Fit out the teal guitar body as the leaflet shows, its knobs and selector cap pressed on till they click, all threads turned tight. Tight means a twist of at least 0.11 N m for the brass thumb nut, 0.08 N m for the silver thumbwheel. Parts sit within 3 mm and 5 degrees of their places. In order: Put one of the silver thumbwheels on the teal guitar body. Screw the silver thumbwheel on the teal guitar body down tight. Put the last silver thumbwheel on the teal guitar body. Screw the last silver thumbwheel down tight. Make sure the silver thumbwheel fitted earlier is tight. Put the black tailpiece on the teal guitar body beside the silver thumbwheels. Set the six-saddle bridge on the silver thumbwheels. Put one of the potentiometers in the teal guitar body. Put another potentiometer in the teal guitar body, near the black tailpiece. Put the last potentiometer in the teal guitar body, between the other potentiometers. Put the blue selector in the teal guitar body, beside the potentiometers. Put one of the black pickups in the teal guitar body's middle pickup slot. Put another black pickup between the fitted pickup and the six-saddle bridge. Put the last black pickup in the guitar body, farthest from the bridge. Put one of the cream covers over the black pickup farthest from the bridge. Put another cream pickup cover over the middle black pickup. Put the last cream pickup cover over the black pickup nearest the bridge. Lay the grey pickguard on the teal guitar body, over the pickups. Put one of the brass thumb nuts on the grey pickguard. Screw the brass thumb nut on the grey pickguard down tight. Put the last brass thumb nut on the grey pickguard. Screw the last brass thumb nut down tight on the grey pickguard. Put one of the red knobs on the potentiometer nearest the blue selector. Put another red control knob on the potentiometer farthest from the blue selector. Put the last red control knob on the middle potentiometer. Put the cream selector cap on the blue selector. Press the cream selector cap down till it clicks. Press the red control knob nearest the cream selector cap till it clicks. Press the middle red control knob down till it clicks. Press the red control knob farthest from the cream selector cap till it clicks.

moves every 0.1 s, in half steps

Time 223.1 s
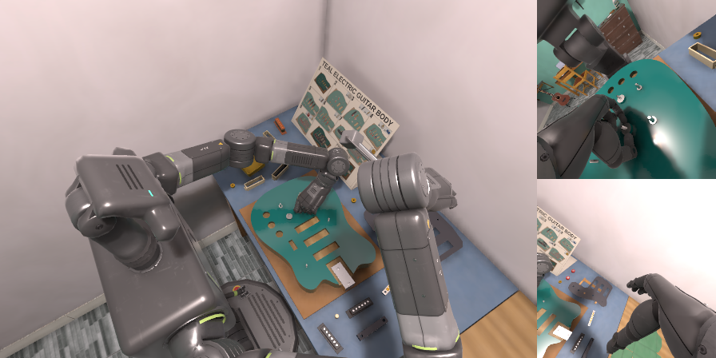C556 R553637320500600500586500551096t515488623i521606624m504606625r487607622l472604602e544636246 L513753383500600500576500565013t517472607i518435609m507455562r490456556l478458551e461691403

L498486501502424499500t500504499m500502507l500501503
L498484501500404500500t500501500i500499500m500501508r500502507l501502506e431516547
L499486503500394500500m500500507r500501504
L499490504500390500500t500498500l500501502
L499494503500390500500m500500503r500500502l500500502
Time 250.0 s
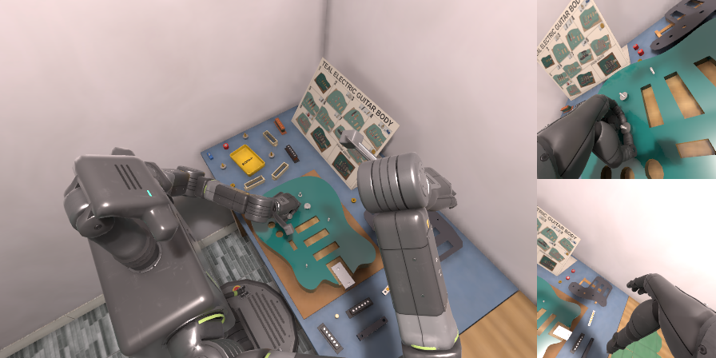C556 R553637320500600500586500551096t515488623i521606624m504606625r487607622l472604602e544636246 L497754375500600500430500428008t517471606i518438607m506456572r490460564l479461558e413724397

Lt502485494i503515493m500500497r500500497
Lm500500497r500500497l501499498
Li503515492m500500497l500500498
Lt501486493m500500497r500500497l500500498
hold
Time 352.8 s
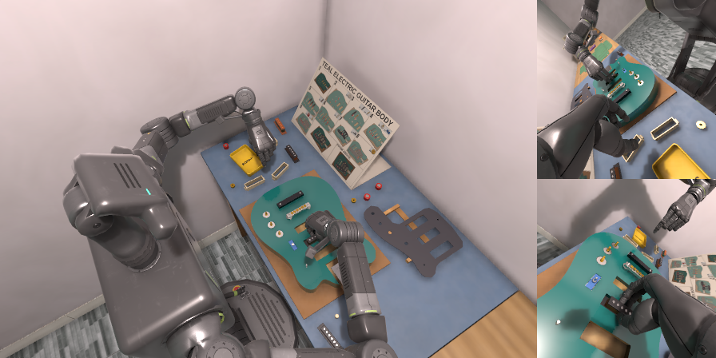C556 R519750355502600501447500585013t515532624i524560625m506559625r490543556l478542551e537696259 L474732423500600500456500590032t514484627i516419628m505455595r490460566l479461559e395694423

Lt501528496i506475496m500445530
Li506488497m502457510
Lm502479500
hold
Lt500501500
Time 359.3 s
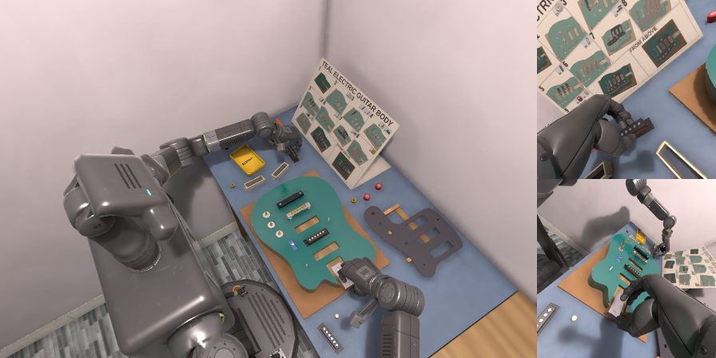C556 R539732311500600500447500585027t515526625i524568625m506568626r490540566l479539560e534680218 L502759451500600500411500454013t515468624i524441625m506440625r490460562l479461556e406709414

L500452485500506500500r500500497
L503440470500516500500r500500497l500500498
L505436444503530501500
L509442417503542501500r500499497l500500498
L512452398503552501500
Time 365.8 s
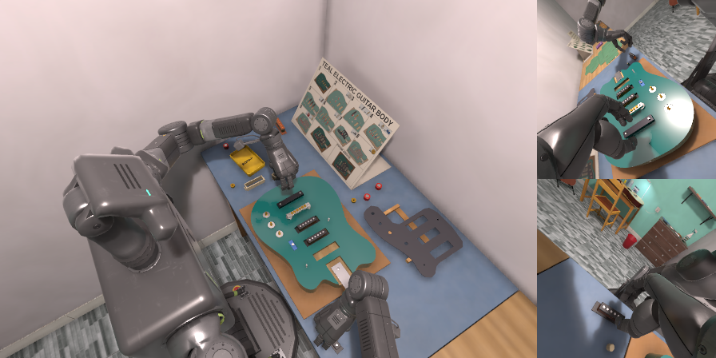C556 R524748281500600500421500439030t515525625i524569625m506569625r490540566l479539560e536683226 L490729399501600500449500586027t515474624i524432625m506432625r490460565l479460559e408698422

R497514499 L428494603
L432498597
L444502581
L455506565
L470512543
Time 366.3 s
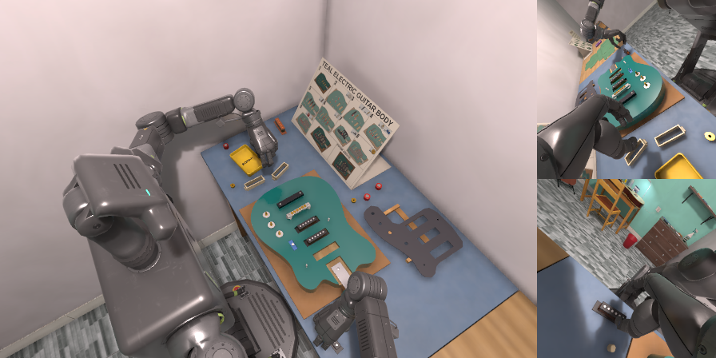C556 R524749281500600500420500439030t515525625i524569625m506569625r490540566l479539560e536684226 L475730421501600500449500586027t515474624i524432625m506432625r490460566l479460559e393689425

L484514522
L492508509501500502500
hold
hold
R499500498
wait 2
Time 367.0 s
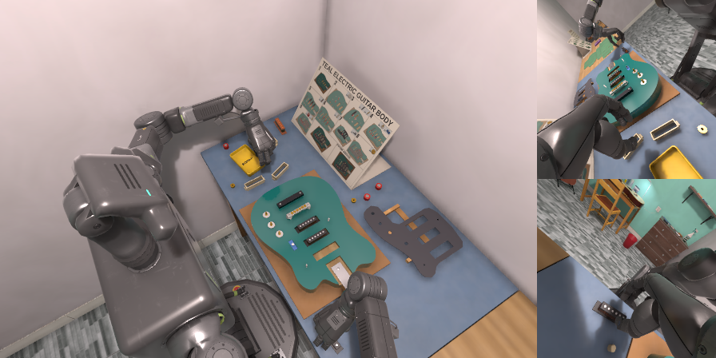C556 R524749281500600500420500440030t515525625i524569625m506569625r490540566l479539560e536684226 L474732423500600500449500586027t515474624i524432625m506432625r490460566l479460559e391689425

L501498497
R501500497 L503498495
hold
hold
hold
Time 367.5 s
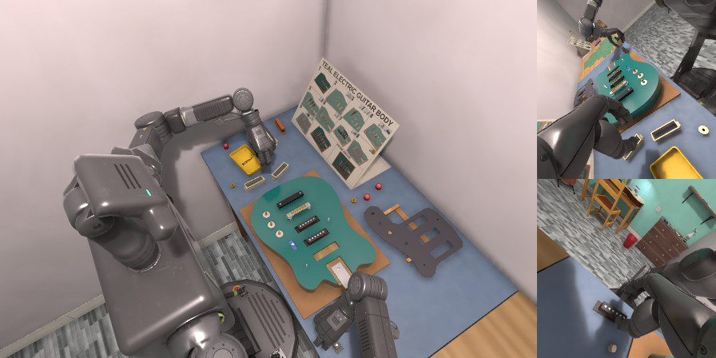C556 R524749281500600500420500440030t515525625i524569625m506569625r490540566l479539560e536684226 L474732423500600500450500586027t515474624i524432625m506432625r490460566l479460559e392689425

R500510500
R500522500
R497530499497502499500
R497530499
R497528499500502500500
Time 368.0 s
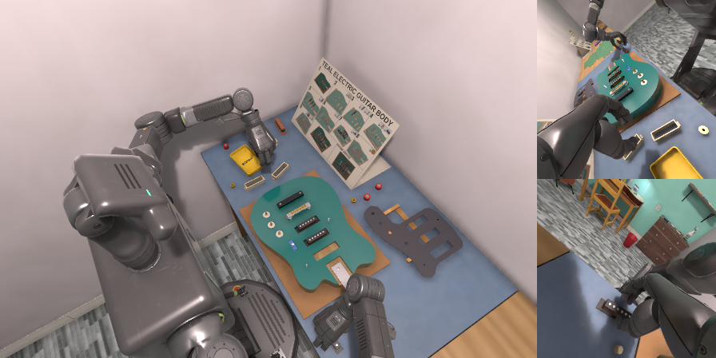C556 R524756281500600499420500440030t515525625i524569625m506569625r490540566l479539560e536686227 L474732423500600500449500586027t515474624i524432625m506432625r490460566l479460559e392689425

R499524498
R499518498
R499512498
hold
hold
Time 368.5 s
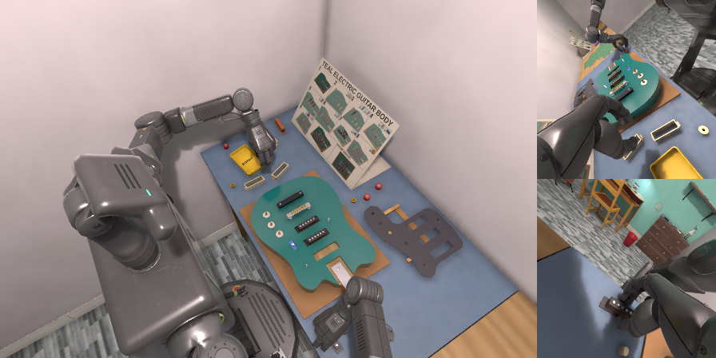C556 R524760281500600499419499441030t515525625i524569625m506569625r490540566l479539560e535688228 L474732423500600500449500586027t515474624i524432625m506432625r490460566l479460559e392689425

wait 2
Rt500504500i500498500m500497500
Rt500506500i500496500m500495500
Ri500496500m500495500
Rt500505500i500496500m500495500
Rt500505500i500496500m500495500
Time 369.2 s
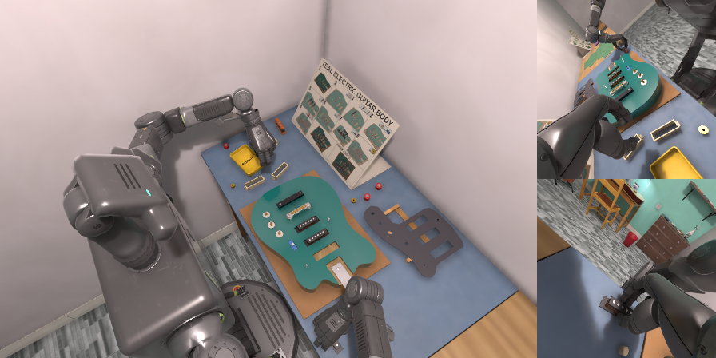C556 R524759281500600499419500441018t515531625i524565625m506563625r490540566l479539560e535688228 L474732423500600500449500586027t515474624i524432625m506432625r490460566l479460559e392689425

Rt500505500i500496500m500495500
Rt500501500i500495500m500497500
Ri500495500m500500499
Rt500505499i499499500m500497499
Rt500511497i499499499m500496498r500500498l500500498
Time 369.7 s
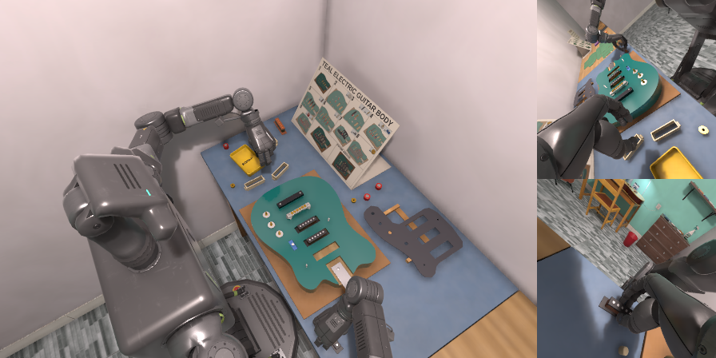C556 R524759281500600499419500441015t515531625i524561626m507561625r490540566l479539560e535688228 L474732423500600500449500586027t515474624i524432625m506432625r490460566l479460559e392689425

Rt501515495i499497498m499494498r500500497
Rm499494497l501500497
R500496500t501513496i499494498m499493497r500500497
R500482500r500500497l501501497
R499464503500504500500
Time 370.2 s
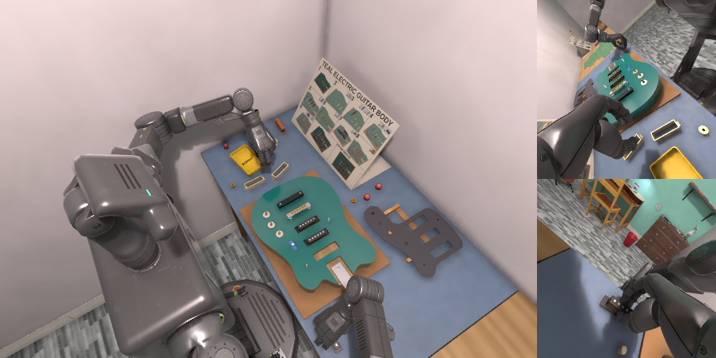C556 R524758281500600499420500441013t516534624i523562625m506561625r490540562l479539556e535688228 L474732423500600500449500586027t515474624i524432625m506432625r490460566l479460559e392689425

R499448515500514500500r500500497l500500498
R500440532503524501500t500512496r500500497l500500498
R502444554503542501500
R502454573504558501500
R503466587504570501500r500501498l500501498e509496522
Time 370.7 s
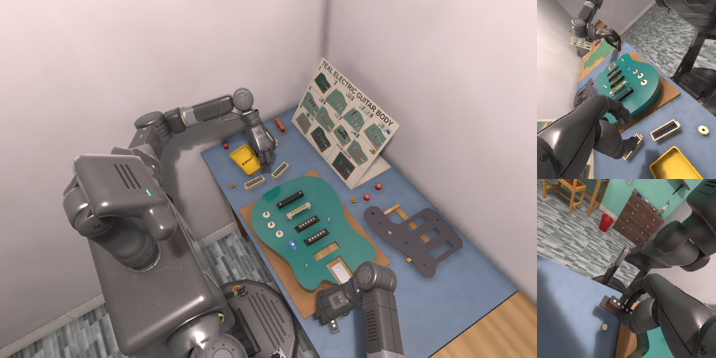C556 R524744295500600502403500474013t515534624i523562625m506561625r491540558l479540553e537685230 L474732423500600500449500586027t515474624i524432625m506432625r490460566l479460559e392689425

R502474594504574501500
R501482596506576500500
R501488596506576500500r499501499l500501499
R501492596506578498500
R501494596507578496500 L499498498
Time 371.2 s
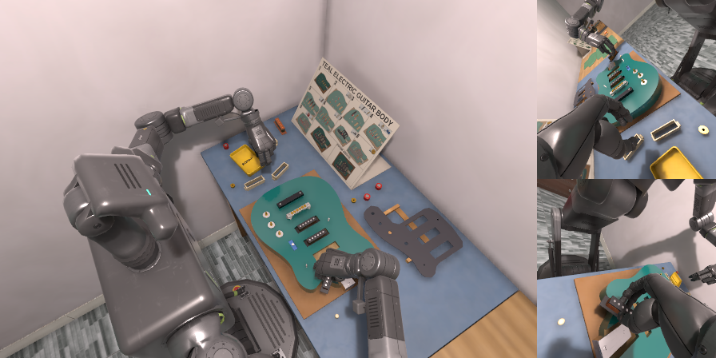C556 R525740321503600504410500543013t515534624i523562625m506561625r490541556l478542551e538687236 L474732423500600500449500586027t515474624i524432625m506432625r490460566l479460559e392689425

R501498594507574496500r500502499
R498502587505568496500e502510527
R498504574505560496500e502508527
R500506559505548496500e499510523
R499512538503530497500
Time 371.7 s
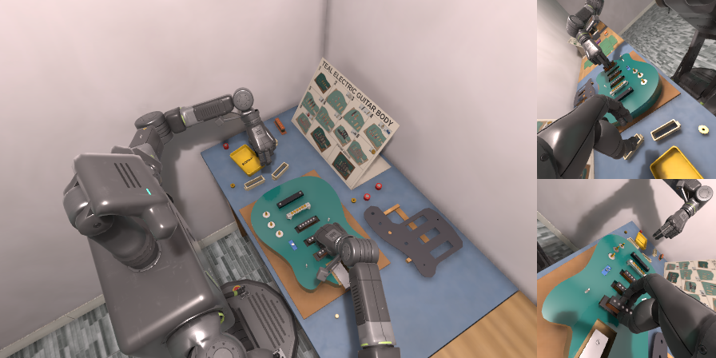C556 R525741342508600505445500584013t515534624i523562625m506561625r490543556l478542551e538690243 L474732423500600500449500586027t515474624i524432625m506432625r490460566l479460559e392689425

R500514519503518497500
R498508507
hold
hold
R501498496500500500500
R501500496
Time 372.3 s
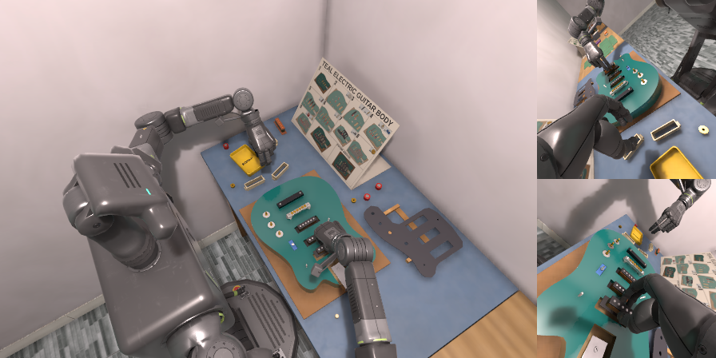C556 R525743344509599505450500586013t515534624i523562625m506561625r490543556l478542551e538692244 L474732423500600500449500586027t515474624i524432625m506432625r490460566l479460559e392689425

R501506496502496499500
R502510493503492497500
R502510493
R501508496502498499500
R499506496
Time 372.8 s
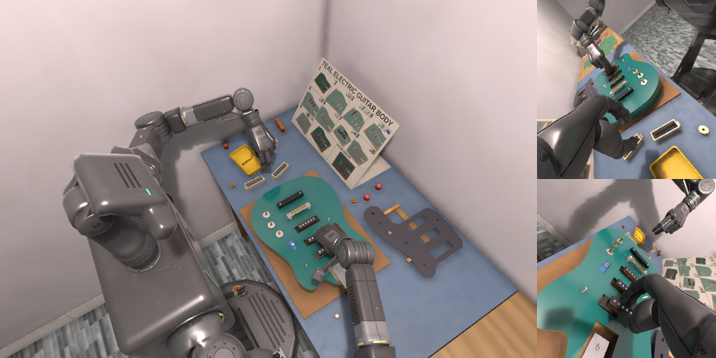C556 R526746343510599507447499585013t515534624i523562625m506561625r490543556l478542551e537693244 L474732423500600500449500586027t515474624i524432625m506432625r490460566l479460559e392689425

R499506496
R499506496t500511497m500492497
R497504497
R497502497
R497502497499500503500
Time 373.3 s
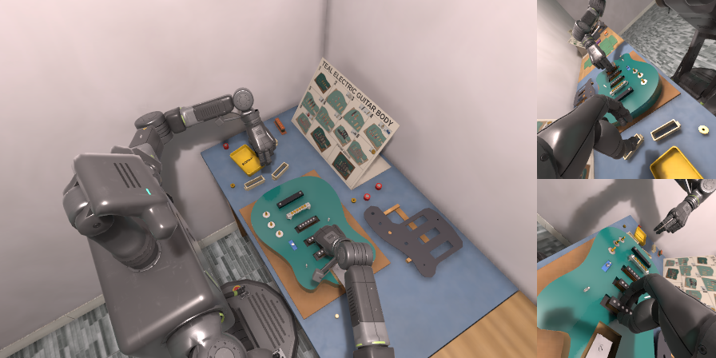C556 R525747343510599507446499584013t515533625i523561625m506560625r490543556l478542551e537693243 L474732423500600500449500586027t515474624i524432625m506432625r490460566l479460559e392689425

R499504498497500505500
R502506499496500508500
R504510501493500511500
R504510501493500511500
R503504501496500508500
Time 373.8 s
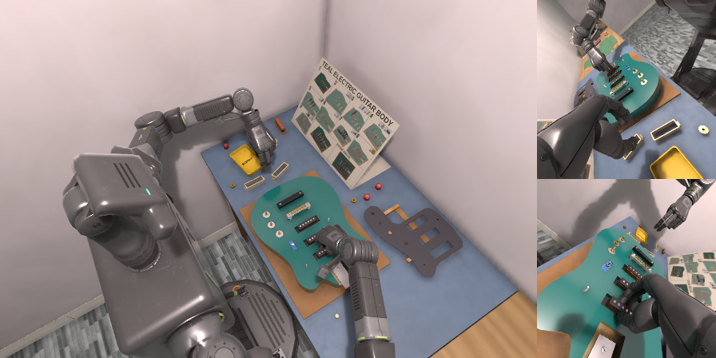C556 R526750343501600502447499585012t515533625i523561625m506560625r490543556l478542551e537694246 L474732423500600500449500586027t515474624i524432625m506432625r490460566l479460559e392689425

R501502497
L499498498
hold
Rt500509497i500497499m500495498 L502498499t500503500i500497500m500497500
Rt500503499i500499499m500498499 L511496503500494500500
Rt500499500i500501500m500501500 L523496505500484500500
Rt500499500i500501500m500501500 L535496512500474500500
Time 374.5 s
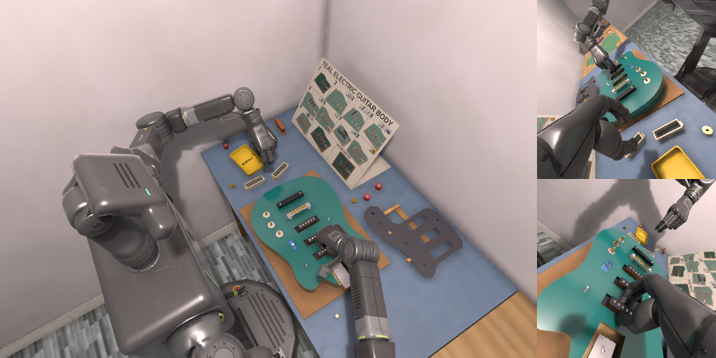C556 R526750343501600502447499585014t515532625i523562625m506561625r490543556l478542551e537694247 L475732424500600500447500585032t515477624i524430625m507429625r490460566l479460559e393689425

Rt500498500i500502500m500502500 L545498517500468500500
Rt500497500i500503500m500502500 L548508520500468500500
R501498496t500493500i500506500m500506500r500499501l500499501 L545520517500472500500
R499494496t500492500r500499502 L533538512502480499500
R499490498t500492500i500503501r500499505l501498505 L523552507502488499500
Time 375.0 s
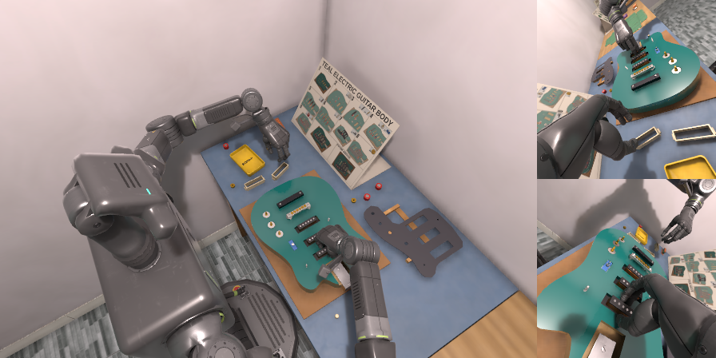C556 R526750343501600501447499585023t515528624i523567625m506565625r490542556l478541551e537694247 L487735429500600499426500568033t515477624i524429625m507429625r490460566l479460559e400694424

R499482498t500498500i500500501r500499504l501499504 L511558503502494499500
R499470496t500501500r500499507 L504552501502496499500
R500450494i500499500l500499505 L499540498
R503430491r500499505 L499526498
R508410479r500500502e517456482 L499512496
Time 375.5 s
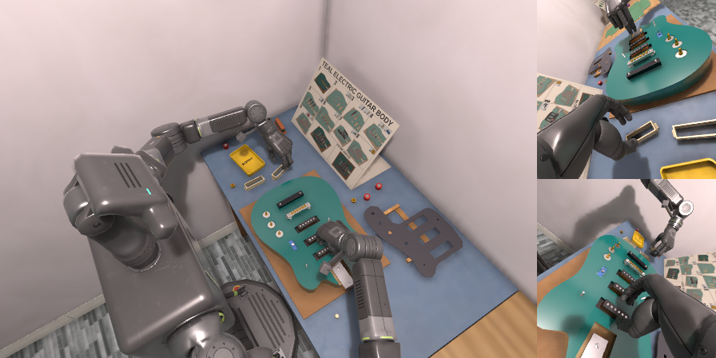C556 R526739342501600502447499585027t515525624i523568626m506568625r490541565l479539558e539690245 L490749430500600500423500564033t515477624i524429625m507429625r490460566l479460559e402699421

R513402462r500500501e517448467
R524410438498500501500
R531426419
R536446409499500503500
R536466409
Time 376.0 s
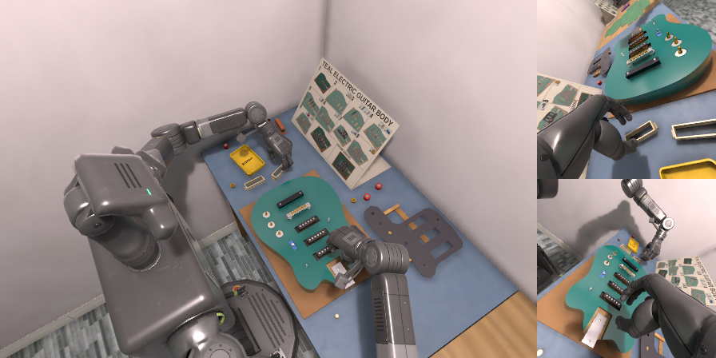C556 R532719328501600501447499585027t515525624i523567626m506568625r490541566l478539559e540678230 L489750430500600500423500564033t515477624i524429625m507429625r490460566l479460559e401699421

R531486419498500501500
R526498435
R516508457498500501500
R509512476
R503510491498500501500
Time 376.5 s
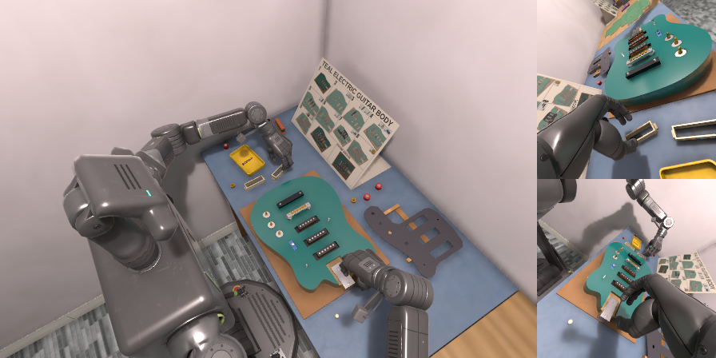C556 R539718311500600500447500585027t515525624i523567626m506568625r490541566l478539559e535676218 L489750430500600500423500564033t515477624i524429625m507429625r490460566l479460559e401699421

hold
hold
hold
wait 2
R497496499
hold
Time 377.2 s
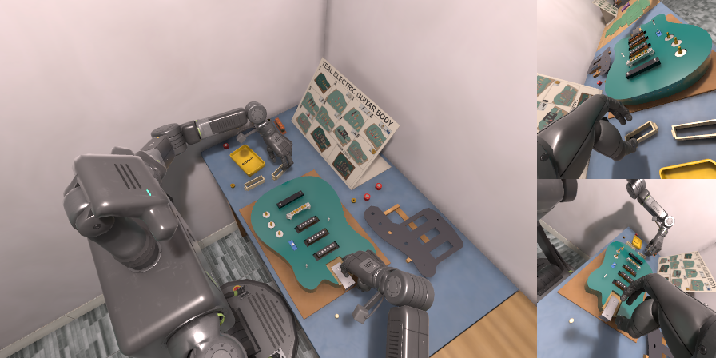C556 R539718311500600500447500585027t515525624i523567626m506568625r490541566l478539559e535676218 L490750430500600500423500564033t515477624i524429625m507429625r490460566l479460559e401699421

hold
hold
L499510498
L499522498499502498500
L499528498
L500528500
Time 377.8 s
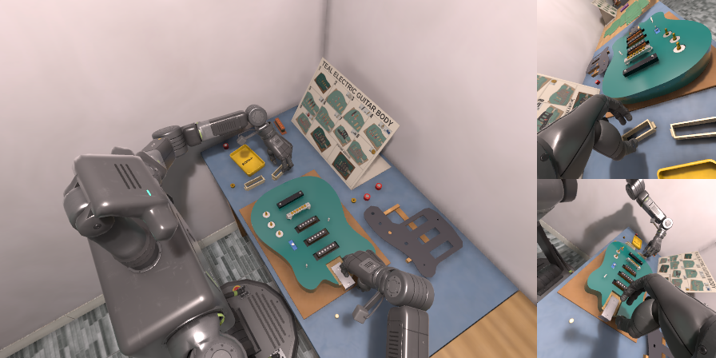C556 R539718311500600500447500585027t515525624i523567626m506568625r490541566l478539559e535676218 L490753430500600500424500565033t515477624i524429625m507429625r490460566l479460559e402701420

L500528500500502500500
L499524498
L499516498
L499510498
hold
